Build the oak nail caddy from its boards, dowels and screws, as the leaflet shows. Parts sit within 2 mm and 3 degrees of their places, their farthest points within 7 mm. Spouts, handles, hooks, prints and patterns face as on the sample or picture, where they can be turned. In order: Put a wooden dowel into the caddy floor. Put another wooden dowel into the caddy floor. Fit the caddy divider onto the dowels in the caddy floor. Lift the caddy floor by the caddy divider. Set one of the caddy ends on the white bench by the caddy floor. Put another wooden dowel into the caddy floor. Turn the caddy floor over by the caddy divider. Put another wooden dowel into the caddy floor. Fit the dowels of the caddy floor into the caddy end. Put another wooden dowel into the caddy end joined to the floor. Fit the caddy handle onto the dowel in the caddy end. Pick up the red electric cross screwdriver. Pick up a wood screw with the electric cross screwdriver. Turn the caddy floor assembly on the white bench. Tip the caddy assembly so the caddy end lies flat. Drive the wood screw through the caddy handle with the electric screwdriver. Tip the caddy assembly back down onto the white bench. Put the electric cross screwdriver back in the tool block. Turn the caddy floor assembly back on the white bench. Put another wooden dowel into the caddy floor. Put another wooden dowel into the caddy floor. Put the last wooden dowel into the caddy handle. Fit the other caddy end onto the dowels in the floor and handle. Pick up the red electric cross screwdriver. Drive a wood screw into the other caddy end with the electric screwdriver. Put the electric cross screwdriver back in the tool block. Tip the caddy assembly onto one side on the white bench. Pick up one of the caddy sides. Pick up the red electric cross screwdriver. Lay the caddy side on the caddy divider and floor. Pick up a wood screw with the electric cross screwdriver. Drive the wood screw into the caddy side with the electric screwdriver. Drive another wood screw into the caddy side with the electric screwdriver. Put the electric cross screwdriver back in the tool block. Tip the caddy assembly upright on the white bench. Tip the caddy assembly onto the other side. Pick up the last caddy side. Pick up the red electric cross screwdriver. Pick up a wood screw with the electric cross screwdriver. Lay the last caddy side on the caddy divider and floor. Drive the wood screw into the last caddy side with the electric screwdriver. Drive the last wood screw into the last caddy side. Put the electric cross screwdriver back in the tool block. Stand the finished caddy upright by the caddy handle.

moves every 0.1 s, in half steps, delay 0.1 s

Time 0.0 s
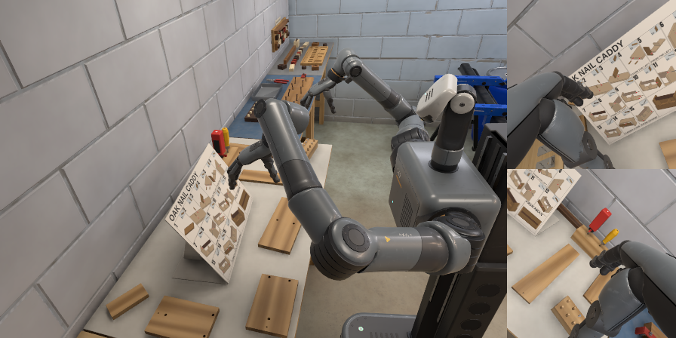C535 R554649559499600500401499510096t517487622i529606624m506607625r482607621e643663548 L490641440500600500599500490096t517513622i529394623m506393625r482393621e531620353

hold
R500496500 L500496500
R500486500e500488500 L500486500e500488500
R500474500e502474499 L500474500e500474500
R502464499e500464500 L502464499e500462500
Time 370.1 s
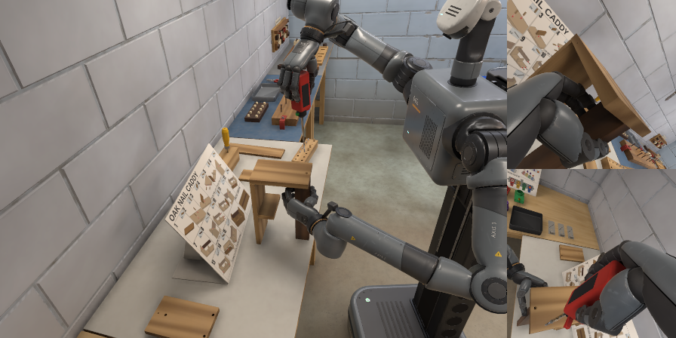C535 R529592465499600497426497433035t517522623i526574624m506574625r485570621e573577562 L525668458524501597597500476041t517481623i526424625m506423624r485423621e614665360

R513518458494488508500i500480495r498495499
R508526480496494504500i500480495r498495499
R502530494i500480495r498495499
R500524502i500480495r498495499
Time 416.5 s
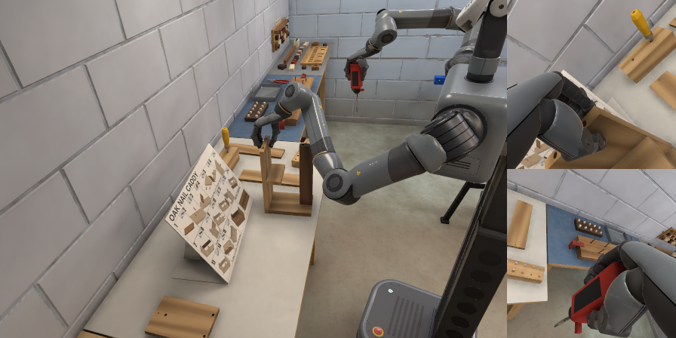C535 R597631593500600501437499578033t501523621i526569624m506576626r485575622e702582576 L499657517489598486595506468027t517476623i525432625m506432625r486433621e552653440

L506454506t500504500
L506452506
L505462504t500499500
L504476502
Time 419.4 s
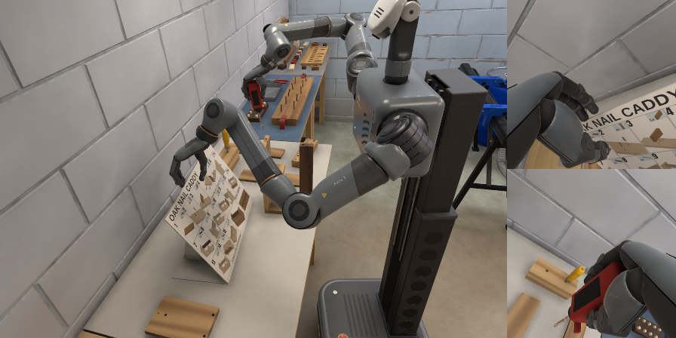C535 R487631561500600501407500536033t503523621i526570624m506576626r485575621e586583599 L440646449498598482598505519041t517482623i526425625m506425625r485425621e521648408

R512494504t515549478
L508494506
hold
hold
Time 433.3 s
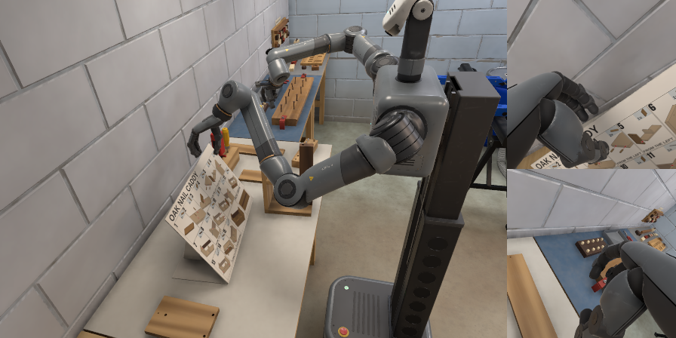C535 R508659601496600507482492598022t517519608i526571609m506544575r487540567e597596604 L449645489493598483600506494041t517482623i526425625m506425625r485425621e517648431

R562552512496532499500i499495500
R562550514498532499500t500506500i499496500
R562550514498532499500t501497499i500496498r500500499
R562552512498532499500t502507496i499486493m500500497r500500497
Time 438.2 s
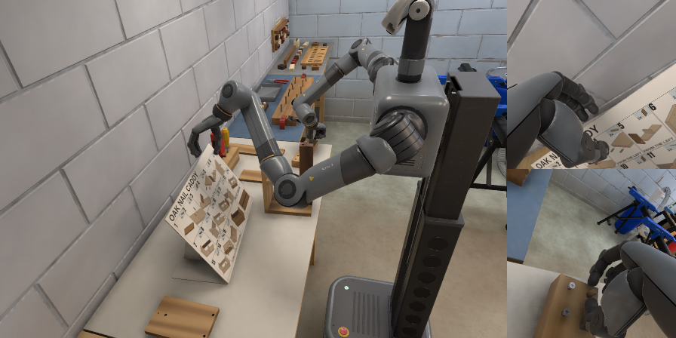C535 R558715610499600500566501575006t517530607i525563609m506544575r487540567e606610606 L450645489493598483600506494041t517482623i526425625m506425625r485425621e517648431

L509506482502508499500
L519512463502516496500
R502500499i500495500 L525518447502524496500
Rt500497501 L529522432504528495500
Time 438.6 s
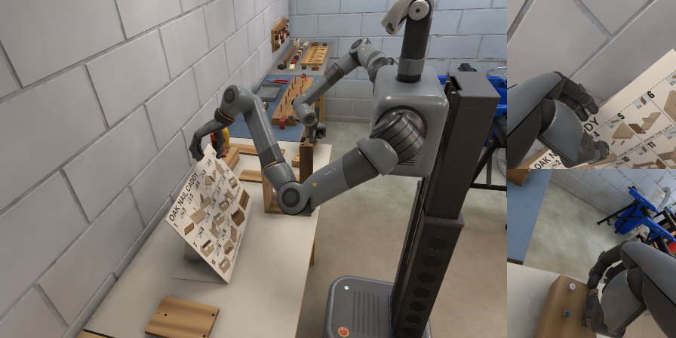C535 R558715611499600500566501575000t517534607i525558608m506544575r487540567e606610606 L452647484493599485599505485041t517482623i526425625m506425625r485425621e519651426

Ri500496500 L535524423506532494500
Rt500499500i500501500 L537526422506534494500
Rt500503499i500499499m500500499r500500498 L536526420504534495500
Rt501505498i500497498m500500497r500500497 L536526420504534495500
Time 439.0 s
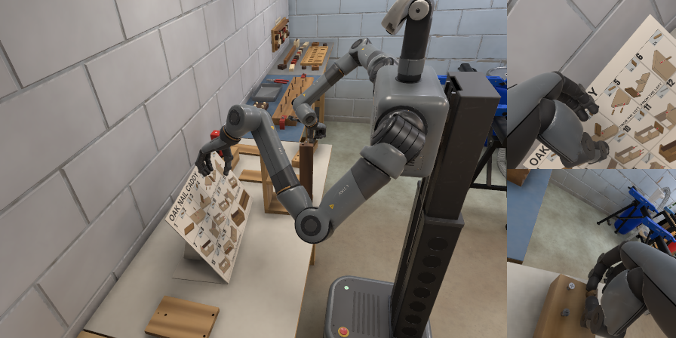C535 R558715610500600500566501575000t517533607i525555609m506544575r487540567e606609606 L460653467494599490592502461041t517482623i526425625m506425625r485425621e528660410

L537526422504534495500
Rm500500497r500500497 L535526423506534494500
R500498500i500497499m500500497r500500497 L535526423504534492500
R500492500m500500497r500500497 L536526420503532493500
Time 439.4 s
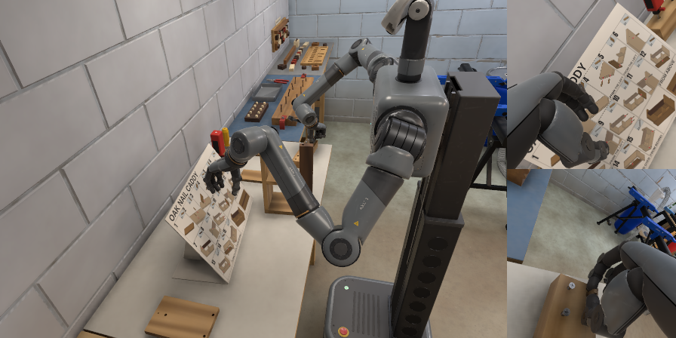C535 R559715610500600500566500575000t517535606i525554608m506544571r487540563e606610606 L469659448496600496577501436041t517482623i526425625m506425625r485425621e546666393

R500486500t501504500m500500497r500500497 L535524423504532495500
R500482500i500496498m500500497r500500497 L532522430504530495500
R499478498 L527520440504526495500
R499470498t501504498m500500497r500501498 L518516459502518496500
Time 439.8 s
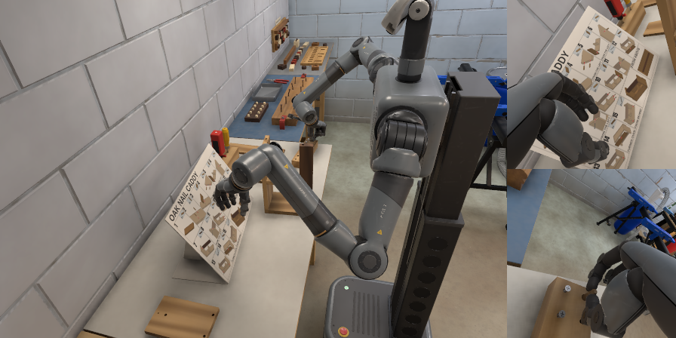C535 R559712610500600500566500575000t517535607i525554608m506544568r487540560e607608606 L475663434498600499562501422041t517482623i526425625m506425625r485425621e555667387

R497464495499502503500 L509510474501512497500
R492460484499508506500m500500497r500501498
R485458474498516508500 L501500497
R478460460499522513500
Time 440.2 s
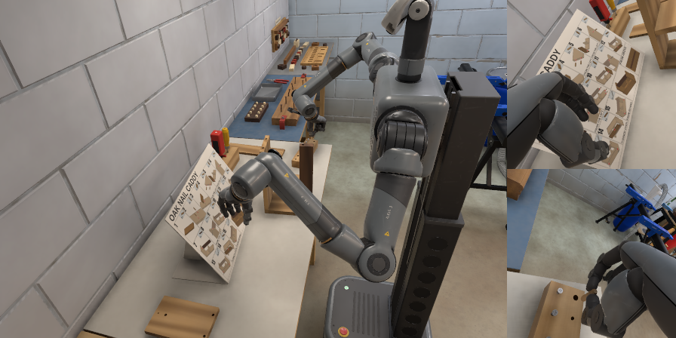C535 R557702607495600499570504571000t517536607i525554608m506544564r487541557e610603606 L477665430499600500556501417041t517482623i526425625m506425625r485425621e558667385

R474464447498528516500m500501499r500502499
R470464441497532517500
R469464439495532518500
R467464438495532518500
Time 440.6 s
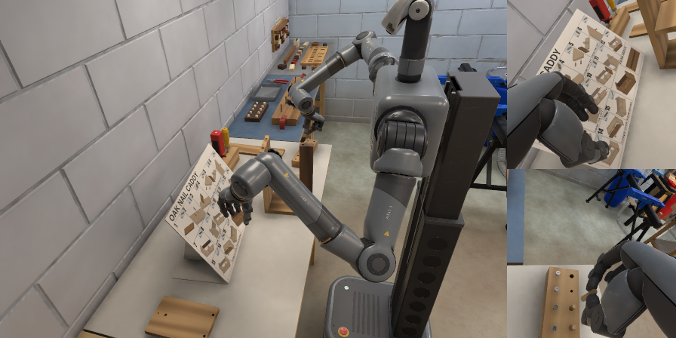C535 R551695596484599500582513556000t517536607i525554608m506545563r486543556e609602606 L477665430499600500556501417041t517482623i526425625m506425625r485425621e558667385

R466464436496534515500
R465464434495534513500
R464464435495534513500
R462462434493534512500e467502498
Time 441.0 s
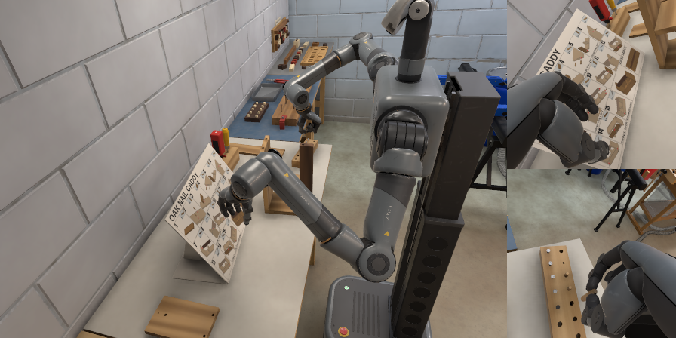C535 R543687582473596502591525533000t517536607i525554608m506545563r486543556e605603606 L477665430499600500556501417041t517482623i526425625m506425625r485425621e558667385

R464462433492534510500
R463460431492534510500
R462460429491536508500
R459458429489536505500
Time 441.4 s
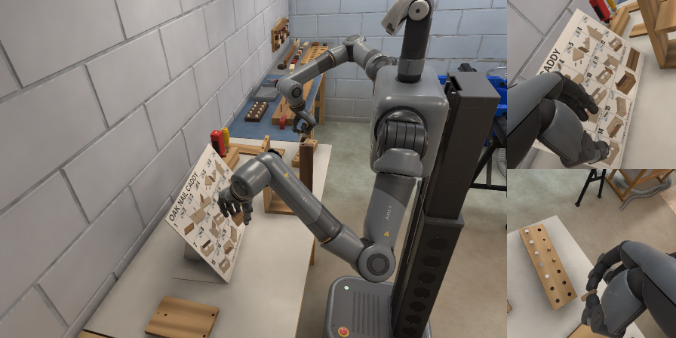C535 R534677565466594505594534503000t517536607i525554608m506545563r486543556e595605605 L477665430499600500556501417041t517482623i526425625m506425625r485425621e558667385

R458458427488536503500
R457456425489536502500
R457456425490534500500
R456454424489534498500
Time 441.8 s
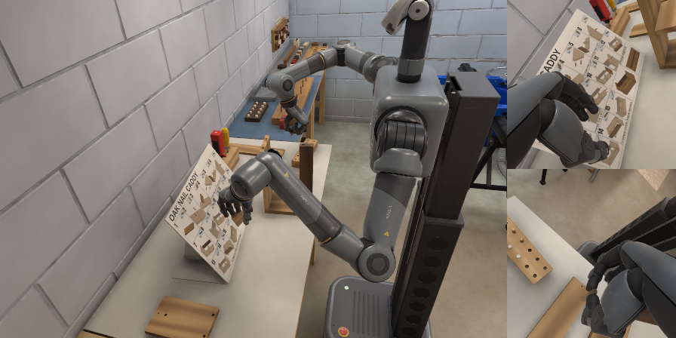C535 R526669551466594507591534478000t517536607i525554608m506545563r486543556e586608602 L477665430499600500556501417041t517482623i526425625m506425625r485425621e558667385

R455454422488534496500
R453454420488534493500
R452454422487532492500
R452454422488532489500
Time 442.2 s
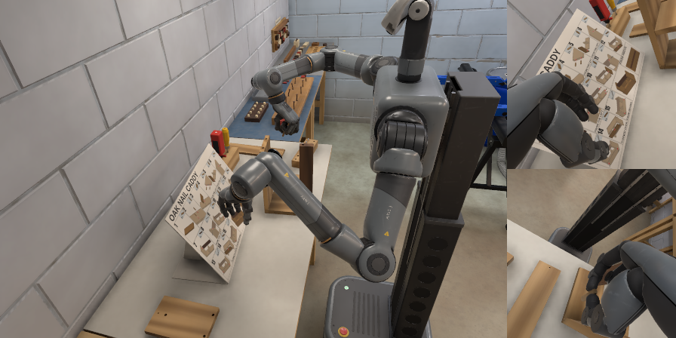C535 R514657531473596506582526450000t517536607i525554608m506545563r486543556e568611594 L477665430499600500556501417041t517482623i526425625m506425625r485425621e558667385

R452452422489530488500
R452452422490528485500
R452454422490526482500
R453458423490524482500
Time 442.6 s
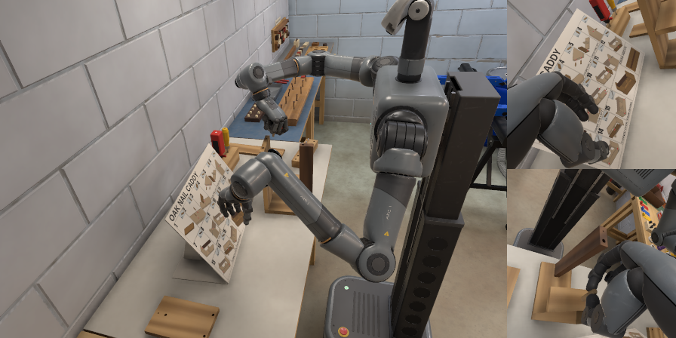C535 R506648516485599504573514433000t517536607i525554608m506545563r486543556e557611585 L477665430499600500556501417041t517482623i526425625m506425625r485425621e558667385

R456462428493522483500
R465478441495518486500
R475498459496512491500
R487518480497506495500
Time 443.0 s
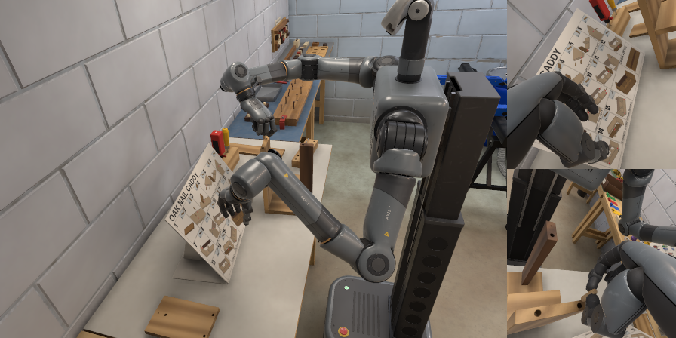C535 R497642500499600500562501422000t517536607i525554608m506545563r486543556e545610570 L477665429499600500556501417041t517482623i526425625m506425625r485425621e558667385

R496528493
R500524500
R501514502498500501500
R500506500
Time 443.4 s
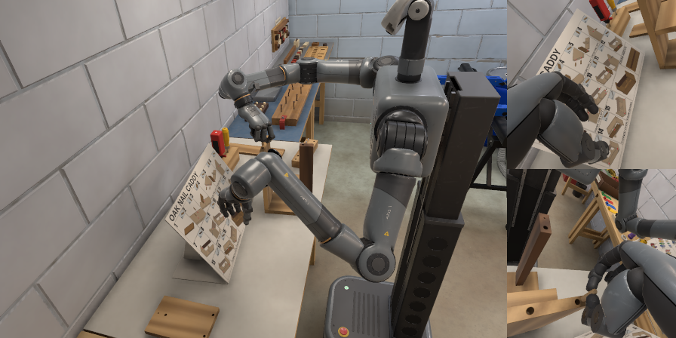C535 R496646500500600499562500421000t517536607i525554608m506545563r486543556e544612569 L477665430499600500556501417041t517482623i526425625m506425625r485425621e558667385

L502500499
R500500500
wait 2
R501502502499500498500
R499502503496500498500
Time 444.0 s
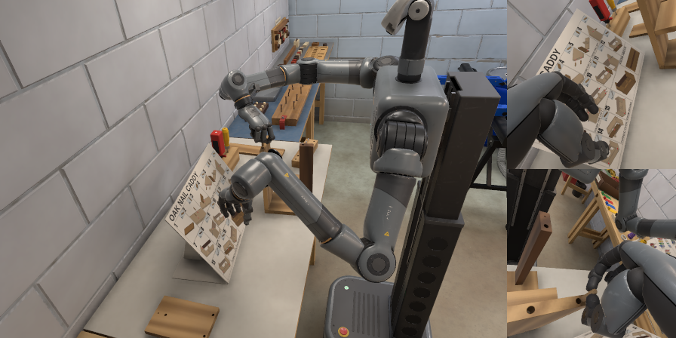C535 R496647500499600499562500421000t517536607i525554608m506545563r486543556e544612569 L477665430499600500556501417041t517482623i526425625m506425625r485425621e558667385

R499504503493500497500
R501506504493502497500
R501508504493502497500
R499508503494500499500
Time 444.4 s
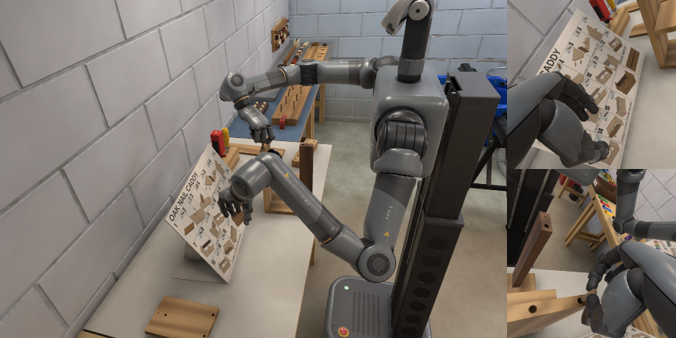C535 R496648500502600494561495421000t517536607i525554608m506545563r486543556e545615570 L477665430499600500556501417041t517482623i526425625m506425625r485425621e558667385

R498510501
R500510500
R502508499
hold
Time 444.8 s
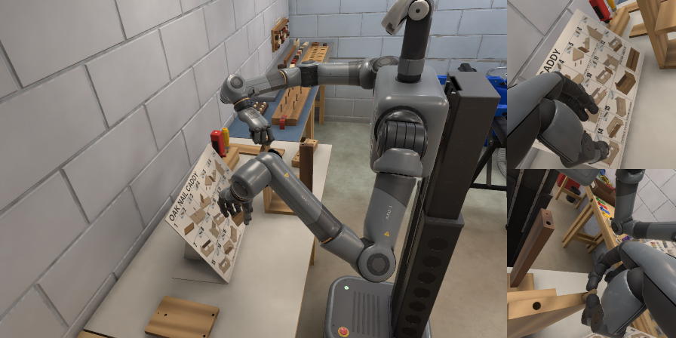C535 R496650500502600492561493421000t517536607i525554608m506545563r486543556e546616570 L477665430499600500556501417041t517482623i526425625m506425625r485425621e558667385

R501504502
hold
hold
hold
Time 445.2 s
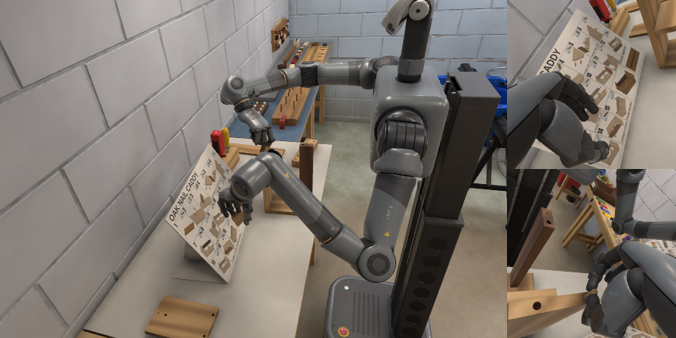C535 R496650500502600493561493421000t517535607i525554608m506545563r486543556e546616571 L477665430499600500556501417041t517482623i526425625m506425625r485425621e558667385

Rt500502499i500498499
Rt500501500i500499500
Rt500499500i500501500
Rt500498500i500502500
Rt500497500i500503500
Rt500497500i500503500
Rt501496500i501506500m500499504r500499504
Rt501498500m500500506r500497506
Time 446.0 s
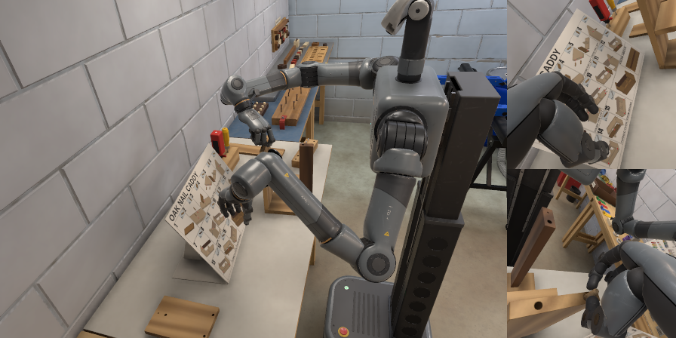C535 R496651500502600493561493421002t517532607i525558608m506545563r486543556e546616571 L477665430499600500556501417041t517482623i526425625m506425625r485425621e558667385

Rm500500506r500498507
Rt500499501m500500506r500499506
Ri500501501m500500505r500500504
Rm500499504r500500503
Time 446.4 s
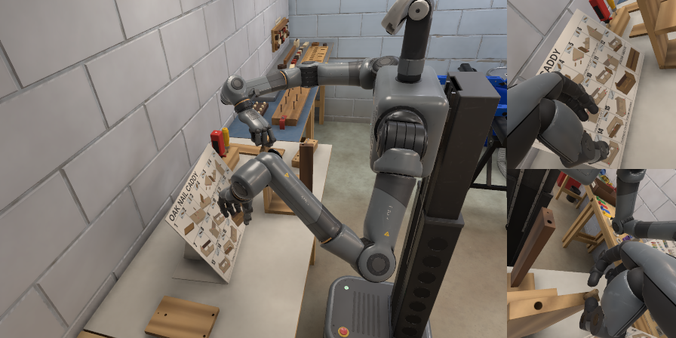C535 R496651500502600493561493421006t517530607i525562608m506544571r487541564e546616571 L477665430499600500556501417041t517482623i526425625m506425625r485425621e558667385

R500494500m500500503
R500484500
R500474500
R502468499
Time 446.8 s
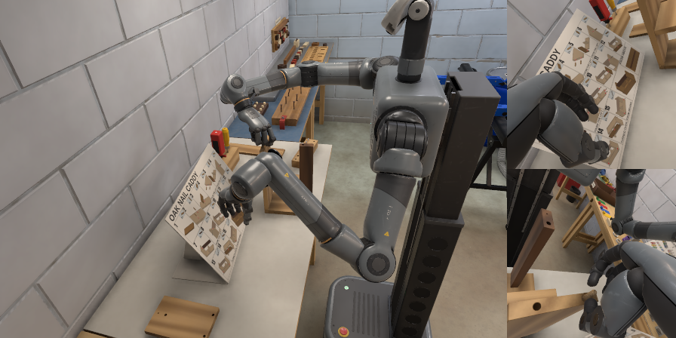C535 R496649500502600493561493421007t517530608i525563609m506544575r487541566e546615571 L477665430499600500556501417041t517482623i526425625m506425625r485425621e558667385

R509470492503500501500
R517480482508500502500
R521492478509500503500
R521504478508500502500
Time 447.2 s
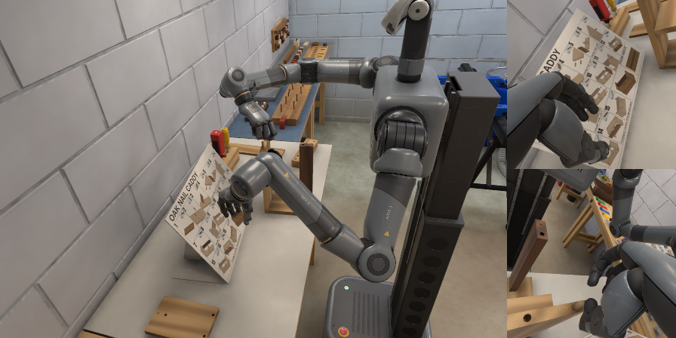C535 R498643499501600495561496421007t517530608i525563609m506544575r487541566e545612570 L477665430499600500556501417041t517482623i526425625m506425625r485425621e558667385

R516514484506500501500
R508522494
R503526501
R500526500
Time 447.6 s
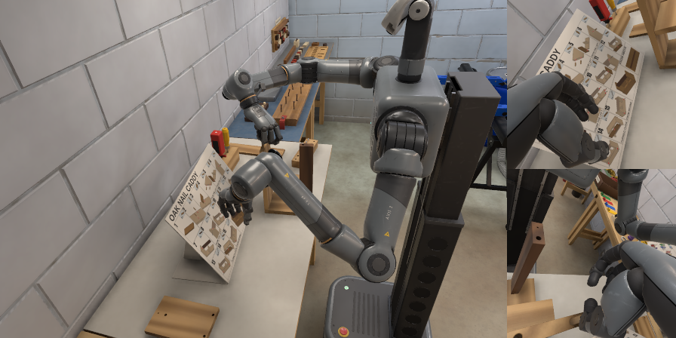C535 R501646495500600500561500421007t517530608i525563609m506544575r487541566e545613570 L477665430499600500556501417041t517482623i526425625m506425625r485425621e558667385

R500526500
R500530500
R500534500
R498536501t500500501
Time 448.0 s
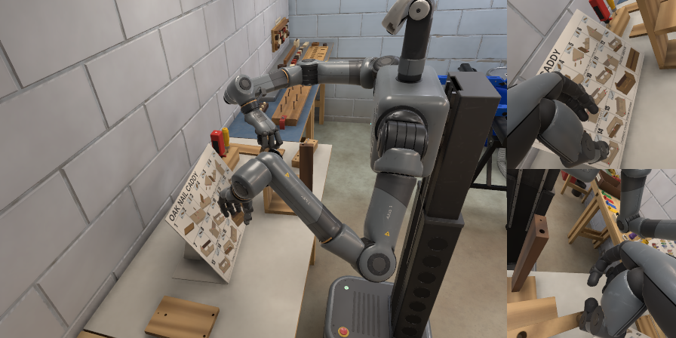C535 R501650495500600500561500421007t517530607i525563609m506544575r487541566e545614570 L478665430499600500556501417041t517482623i526425625m506425625r485425621e558667385

R498536501
R499536503
R498538501t500499504
R498538501
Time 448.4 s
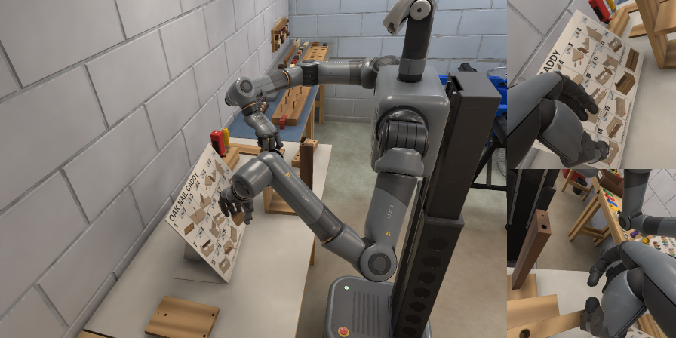C535 R501652496498600500561501421006t517531605i525563609m506544575r487541566e545615570 L478665430499600500556501417041t517482623i526425625m506425625r485425621e559667385

R497538499
Rt501499505
Rt501498506 L494502499
hold
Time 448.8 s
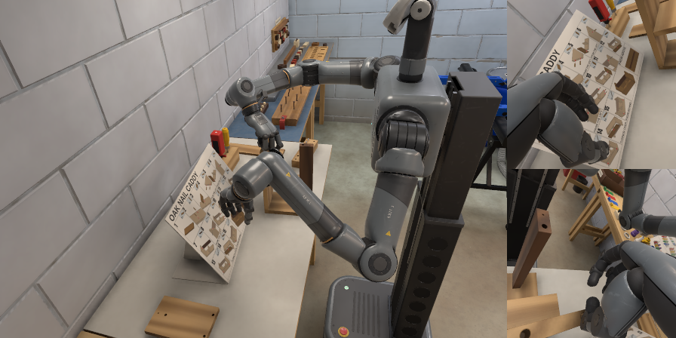C535 R501652495497600501561502421006t517531605i525563609m506544575r487541566e545614570 L478665430499600500556501417041t517482623i526425625m506425625r485425621e559667385

Rt501498506
R498536501t501498506
R497532502
R496520505 L492502503
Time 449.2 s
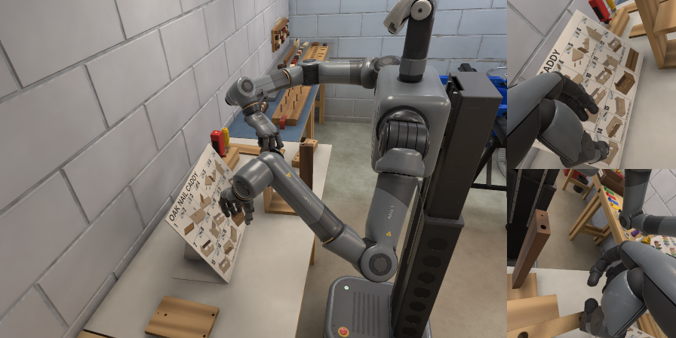C535 R501652495497600501561502421006t517531608i525563609m506544575r487541566e545614570 L478665429499600500556501417041t517482623i526425625m506425625r485425621e559668385

R496500505
R493478512497502495500
R492456520495504496500t501497502
R492448534496510498500t500500498
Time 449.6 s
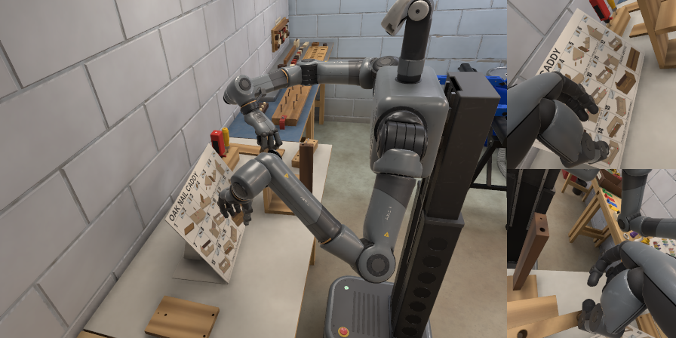C535 R500647497500600500560500420008t518529612i525563609m506544575r487541566e545613571 L477665430500600500556500417041t517482623i526425625m506425625r485425621e558668385

R488456554500520500500t500501497
R480470574500526500500t499501496
R473482588500530500500
R470488598500532500500
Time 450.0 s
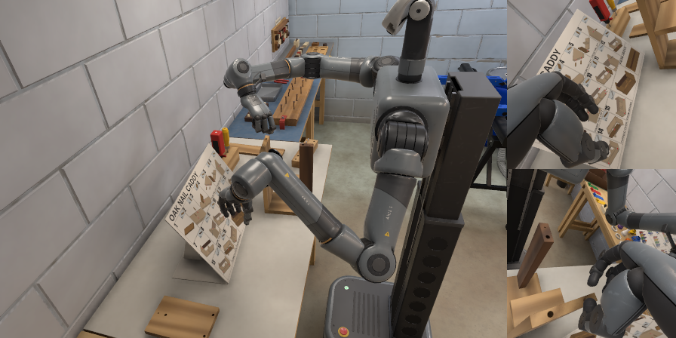C535 R497640509500600500547500412007t518530608i525563609m506544575r487541566e549610577 L478665430499600500556501417041t517482623i526425625m506425625r485425621e558667385

R472488598500534500500
R482488594500534500500 L502500499
R492490592502534499500
R509494593502532499500
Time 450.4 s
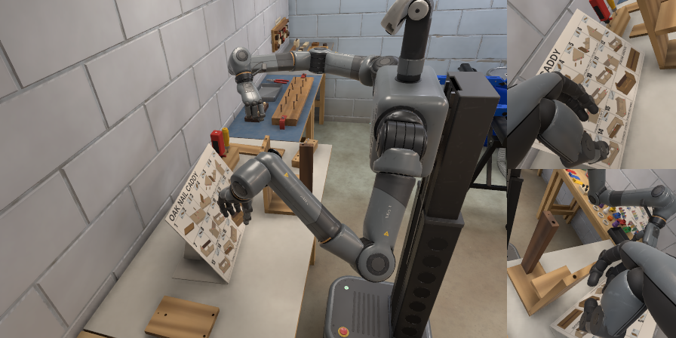C535 R492637531499600499523499403007t517530608i525563609m506544575r487541566e558608586 L477665430499600500556501417041t517482623i526425625m506425625r485425621e558667385

R527498593500532500500
R537498594500534500500
R543498592500534500500
R544500591500532500500
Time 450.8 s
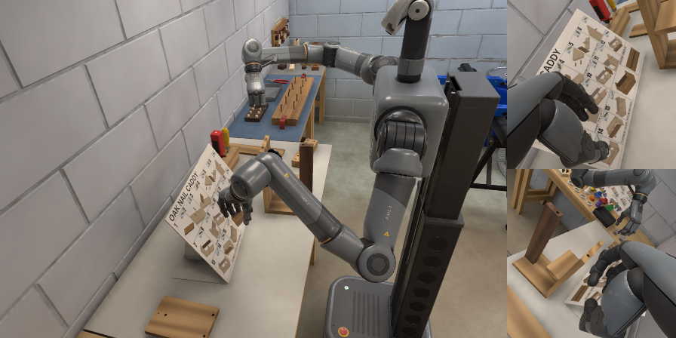C535 R498637551500600499497499400007t517530608i525563609m506544575r487541566e573607597 L477665430499600500556501417041t517482623i526425625m506425625r485425621e558667385

R545502588500532500500
R543508582500532500500
R546520575502532499500
R549538561501534497500
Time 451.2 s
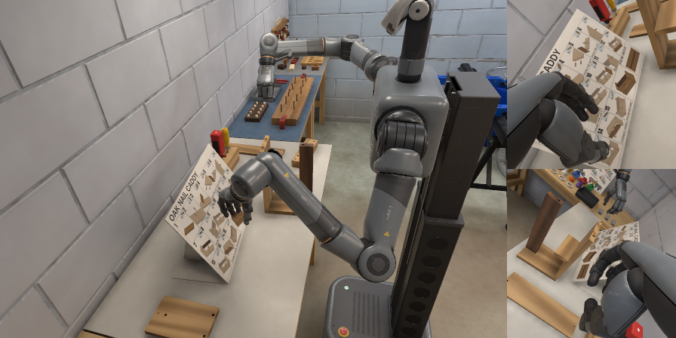C535 R509639572499600500470500405007t517530608i525563609m506544575r487541566e598603605 L477665430499600500556501417041t517482623i526425625m506425625r485425621e558667385

R551558547499534498500
R552572537500532500500
R550578531500532500500
R551580529500534500500
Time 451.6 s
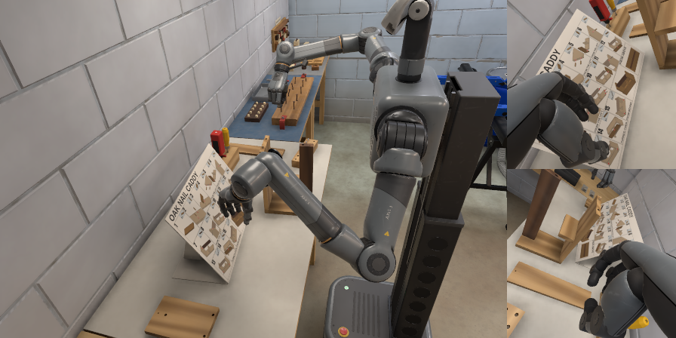C535 R518651580500600500449499414007t517530608i525563609m506544575r487541566e612598605 L478665430499600500556501417041t517482623i526425625m506425625r485425621e558667385

R553582529500534500500
R553582529500532500500
R552582530500532500500
R552582530500534500500
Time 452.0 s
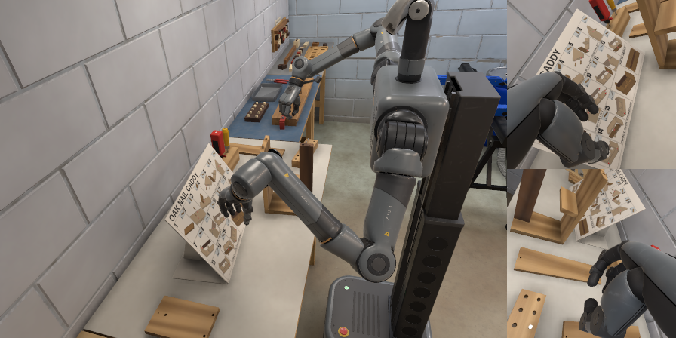C535 R531672587500600499427499432007t517530608i525563609m506544575r487541566e625588600 L478665430499600500556501417041t517482623i526425625m506425625r485425621e558667385

R551582529500534500500
R551580529501532502500
R552580530501532502500
R550580527500532500500
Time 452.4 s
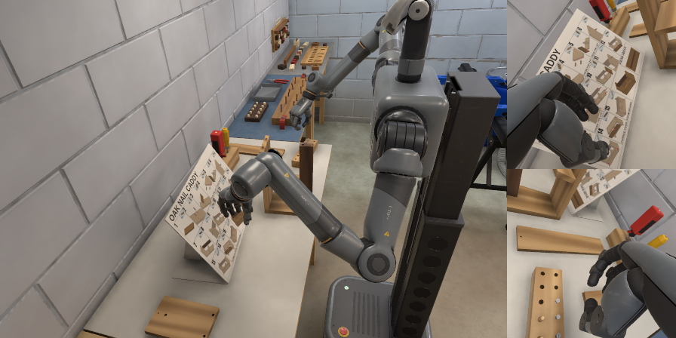C535 R542690594499600499412499452007t517530608i525563609m506544575r487541566e628586599 L477665430499600500556501417041t517482623i526425625m506425625r485425621e558667385

R542576522502528499500
R531568518502520499500
R519558511501512502500
R508542504501506502500
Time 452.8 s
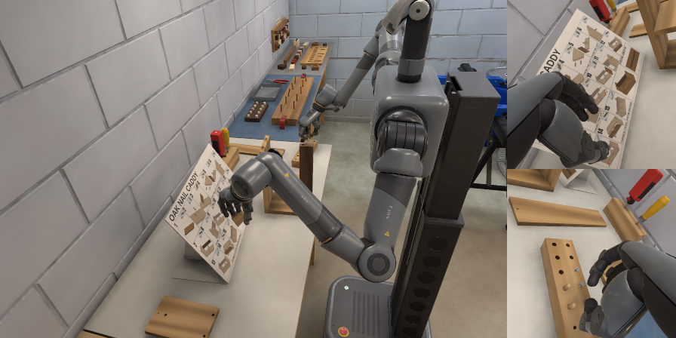C535 R549705598499600499406499467007t517530608i525563609m506544575r487541566e628590600 L478665430499600500556501417041t517482623i526425625m506425625r485425621e558667385

R503526501
R500512500502500499500
hold
hold
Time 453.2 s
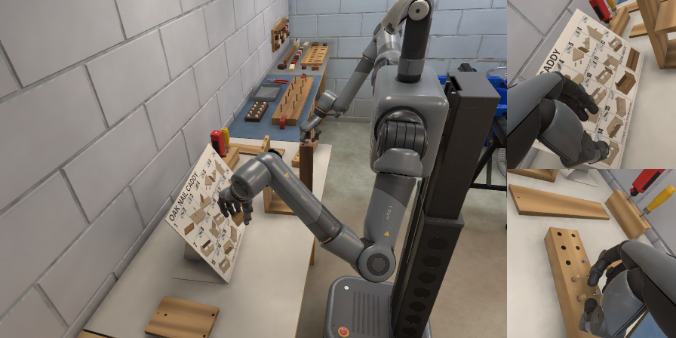C535 R550709598500600499405500468007t517530608i525563609m506544575r487541566e627592601 L477665430499600500556501417041t517482623i526425625m506425625r485425621e558667385

hold
hold
R497498499
hold
R498498501
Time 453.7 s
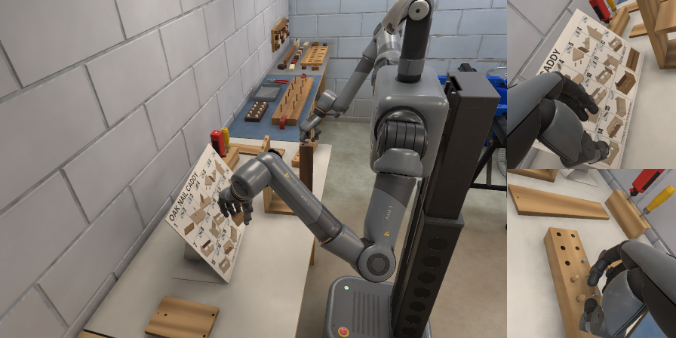C535 R550708598500600500405499468007t517530608i525563609m506544575r487541566e627592601 L477665430499600500556501417041t517482623i526425625m506425625r485425621e558667385

hold
hold
R500500500
R500502500
R499504498
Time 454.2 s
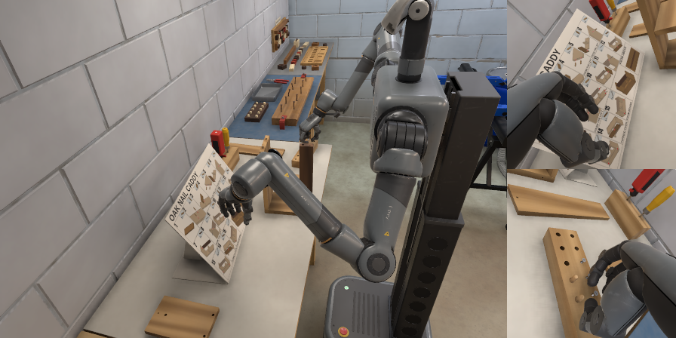C535 R549708598500600500405499468007t517530608i525563609m506544575r487541566e627592601 L477665430499600500556501417041t517482623i526425625m506425625r485425621e558667385

R501510497
R502514496
R503516498499498503500
R502516499
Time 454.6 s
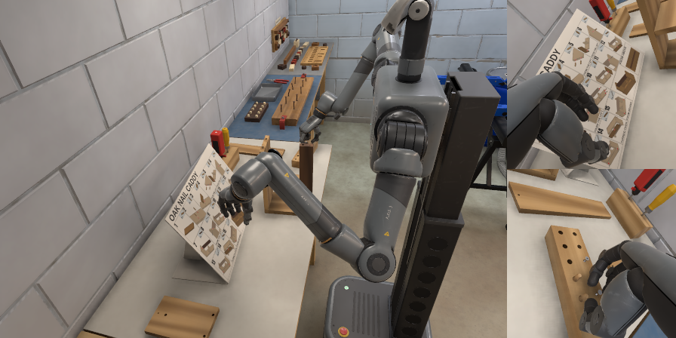C535 R550711598499600499406499467007t517530608i525563609m506544575r487541566e627594602 L477665430499600500556501417041t517482623i526425625m506425625r485425621e558667385

R500516500500500500500
R500516500
R500514500
R500508500
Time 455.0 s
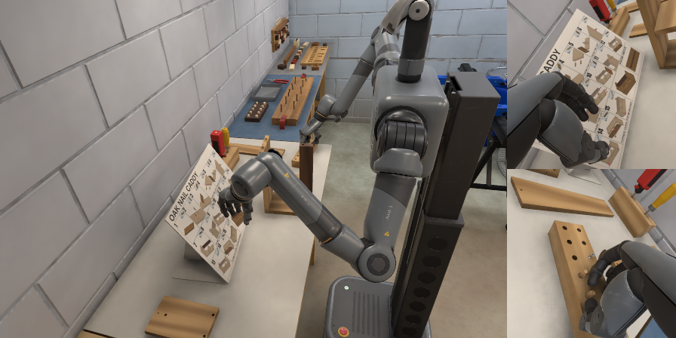C535 R550715598499600499406499467007t517530607i525563609m506544575r487541566e626597603 L477665430499600500556501417041t517482623i526425625m506425625r485425621e558667385

R500504500
hold
hold
Rt500501501
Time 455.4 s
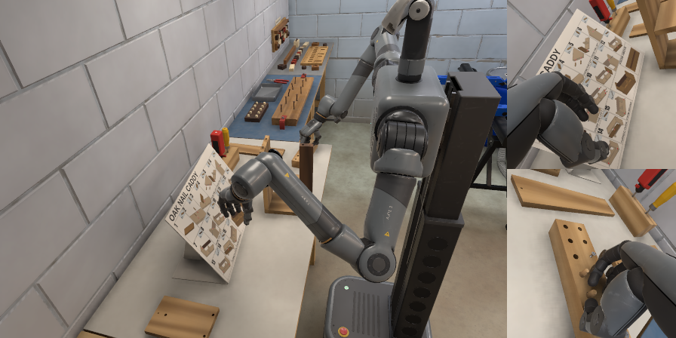C535 R550715598499600499406498467007t517530607i525563609m506544575r487541566e626597603 L478665430499600500556501417041t517482623i526425625m506425625r485425621e558667385

hold
hold
hold
Rt501500501
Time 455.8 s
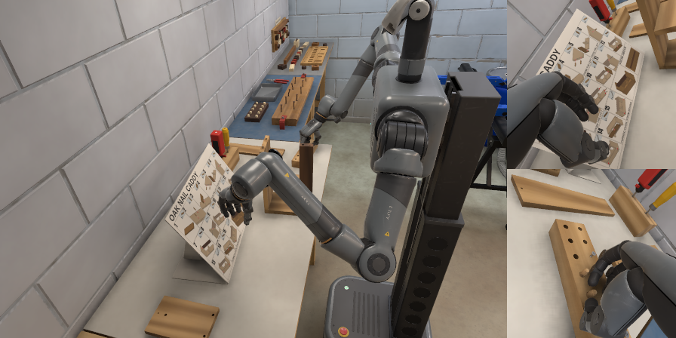C535 R550715598499600499406498467006t517530607i525563609m506544575r487541566e626597603 L478665430499600500556501417041t517482623i526425625m506425625r485425621e558667385

hold
hold
Ri500498500
Rt500504500i499495500
